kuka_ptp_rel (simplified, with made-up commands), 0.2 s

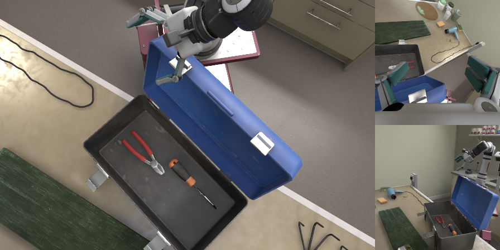R joints 35 -16 24 104 -44 87 -127, 465 -198 1477, -8 -77 -64, -87 -25 42, 120. Torso joints 505. Camera 792 -175 2097, -24 6 -97, 18 98 2

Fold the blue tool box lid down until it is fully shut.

PTP_REL {A1 -3.11, A2 -0.72, A3 0.24, A4 -0.58, A5 3.30, A6 -1.01, A7 -5.02}
